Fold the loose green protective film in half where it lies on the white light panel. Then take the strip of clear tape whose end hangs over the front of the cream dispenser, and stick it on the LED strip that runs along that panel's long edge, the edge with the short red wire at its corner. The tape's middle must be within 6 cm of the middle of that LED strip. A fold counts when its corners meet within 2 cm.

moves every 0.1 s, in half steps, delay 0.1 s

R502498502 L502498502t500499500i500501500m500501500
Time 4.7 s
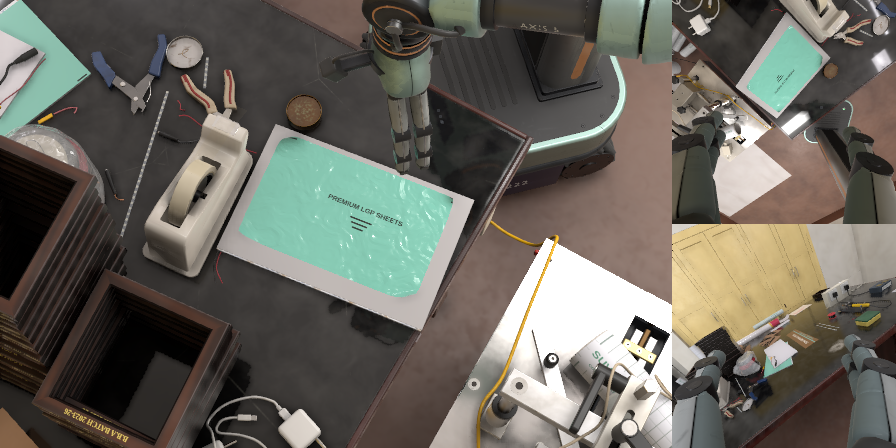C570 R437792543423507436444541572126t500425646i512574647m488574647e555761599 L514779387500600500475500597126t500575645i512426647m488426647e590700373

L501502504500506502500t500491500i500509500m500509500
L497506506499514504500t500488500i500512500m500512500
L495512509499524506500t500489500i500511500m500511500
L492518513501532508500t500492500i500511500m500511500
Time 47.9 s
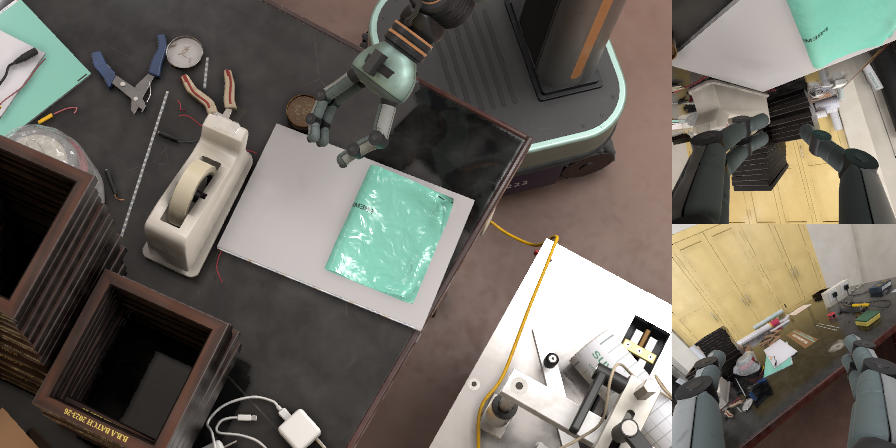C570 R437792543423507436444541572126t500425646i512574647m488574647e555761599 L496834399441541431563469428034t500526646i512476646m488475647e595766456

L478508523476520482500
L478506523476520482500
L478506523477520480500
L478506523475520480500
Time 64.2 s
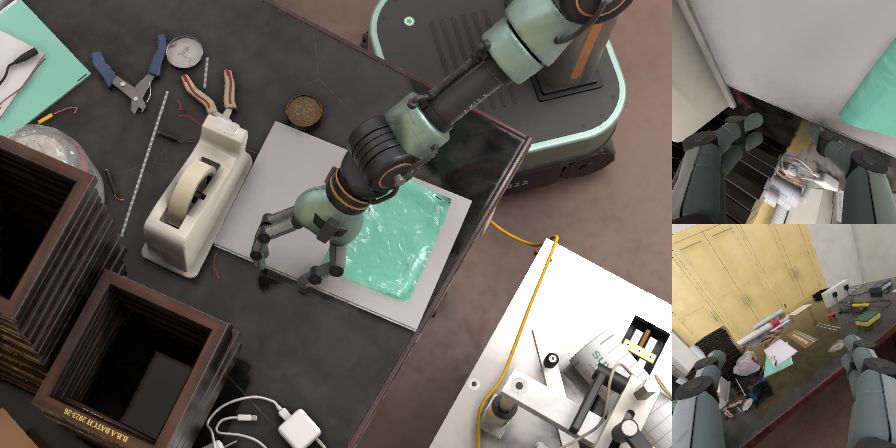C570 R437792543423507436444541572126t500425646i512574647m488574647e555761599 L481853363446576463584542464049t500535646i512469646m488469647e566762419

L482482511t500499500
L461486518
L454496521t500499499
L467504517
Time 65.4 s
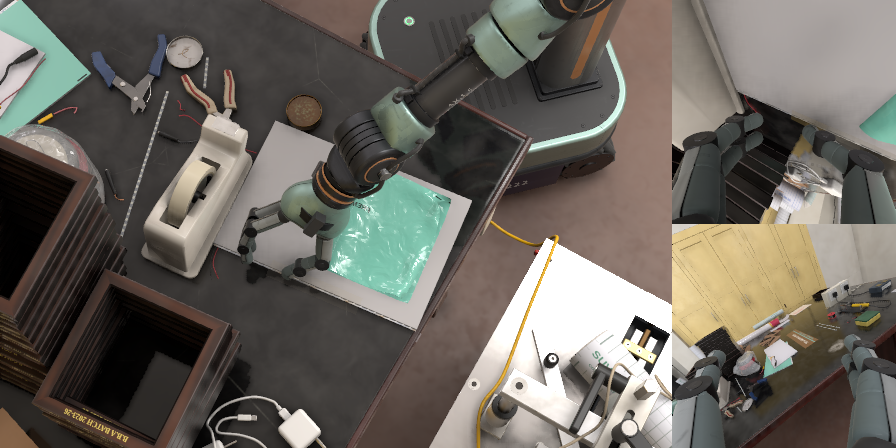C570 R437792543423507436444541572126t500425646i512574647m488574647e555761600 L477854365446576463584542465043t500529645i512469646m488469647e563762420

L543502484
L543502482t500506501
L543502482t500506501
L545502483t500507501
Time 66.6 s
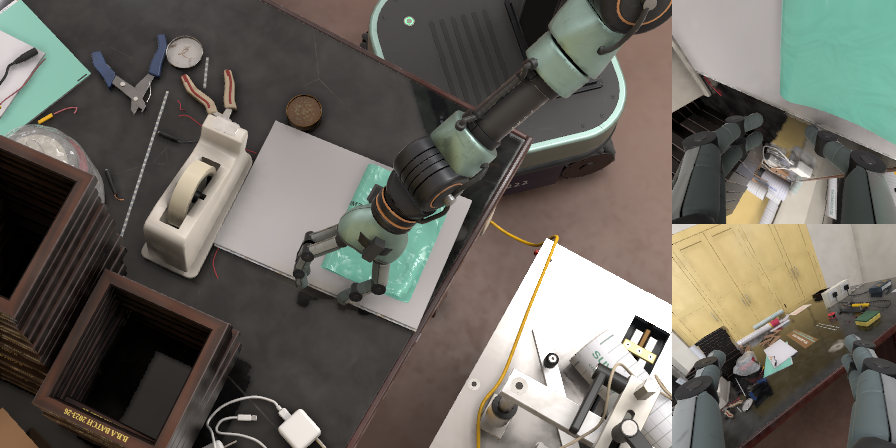C570 R437792543423507436444541572126t500425646i512574647m488574647e555761599 L494853357446576463583543465046t500532646i512469646m488469647e577761415

L506480501t500508501
L504456503
L495434503t500501500
L489424508t500495499
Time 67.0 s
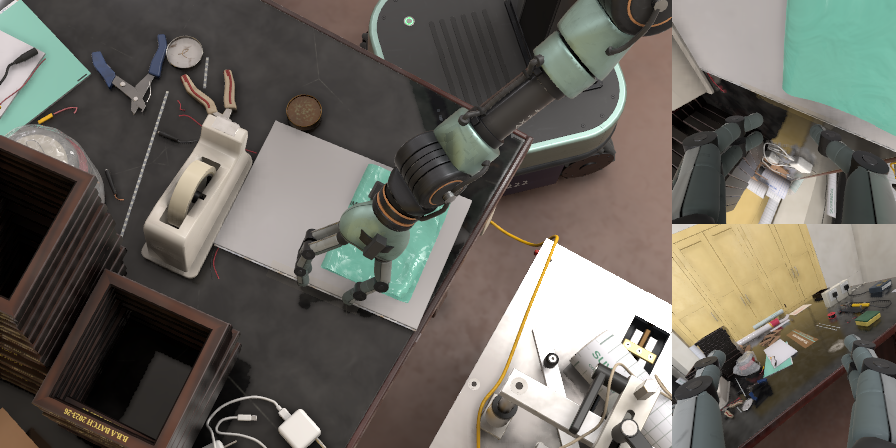C570 R437792543423507436444541572126t500425646i512574647m488574647e555761599 L495849357446576463584542465053t500539647i512469646m488469647e581760414

L476414514t500494499
L467410517
L470426514
L478448509
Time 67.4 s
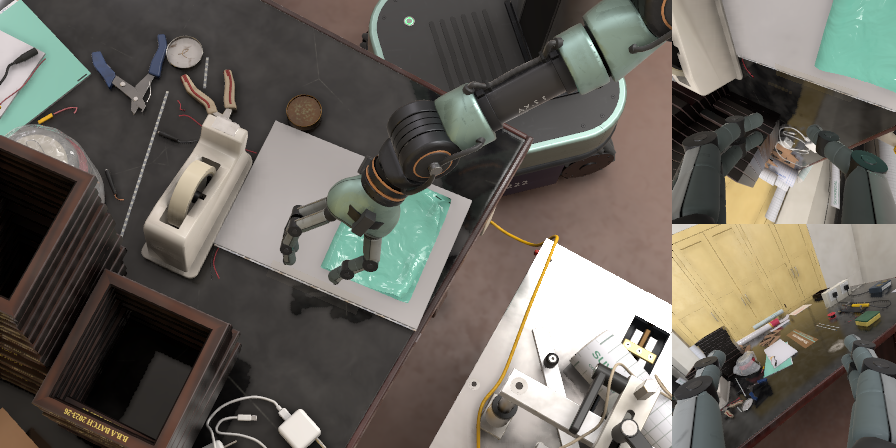C570 R437792543423507436444541572126t500425646i512574647m488574647e555761600 L490832359446576463584542465048t500534646i512469646m488469647e588756410

L489472504
L497488504
hold
hold
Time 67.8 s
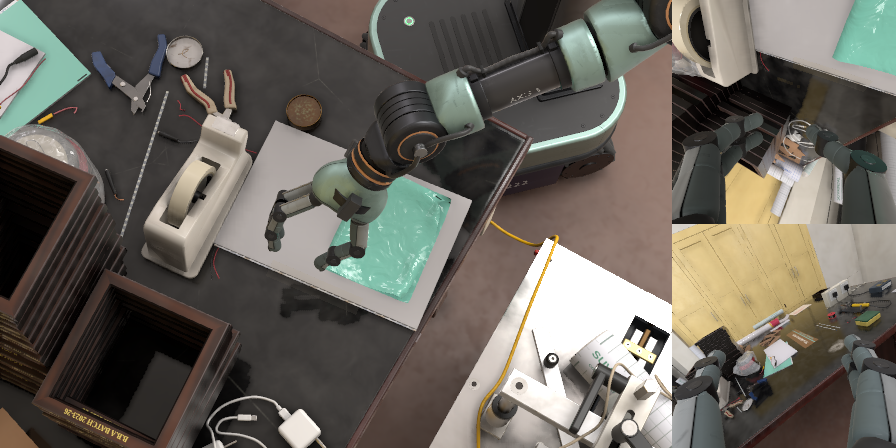C570 R437792543423507436444541572126t500425646i512574647m488574647e555761599 L487826361446576463584542465047t500533646i512469646m488469647e589755409

L502498500
hold
hold
hold
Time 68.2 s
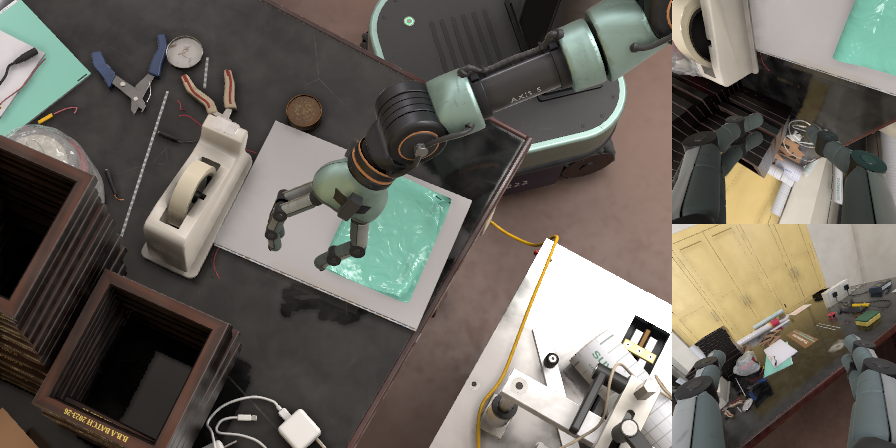C570 R437792543423507436444541572126t500425646i512574647m488574647e555761599 L487826361446576463584542465047t500533646i512469646m488469647e589755409

hold
hold
hold
hold
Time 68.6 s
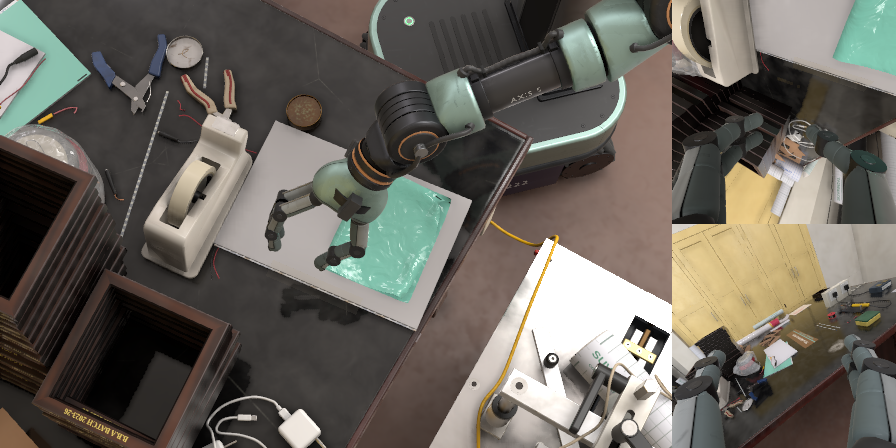C570 R437792543423507436444541572126t500425646i512574647m488574647e555761599 L487826361446576463584542465047t500533646i512469646m488469647e589755409

hold
hold
hold
hold
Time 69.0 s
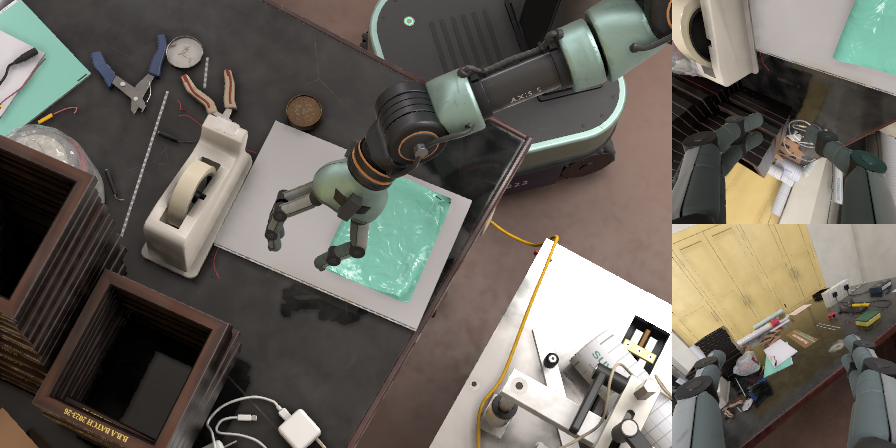C570 R437792543423507436444541572126t500425646i512574647m488574647e555761599 L487826361446576463584542465047t500533646i512469646m488469647e589755409

hold
hold
hold
hold
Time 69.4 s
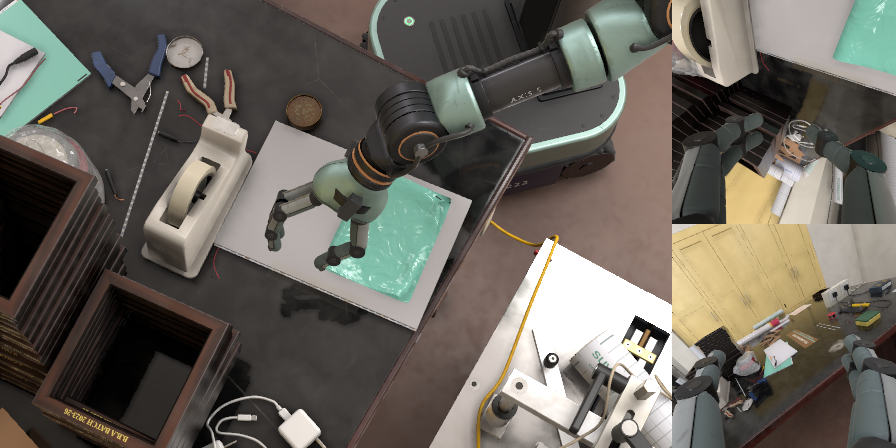C570 R437792543423507436444541572126t500425646i512574647m488574647e555761599 L487826361446576463584542465047t500533646i512469646m488469647e589755409

done
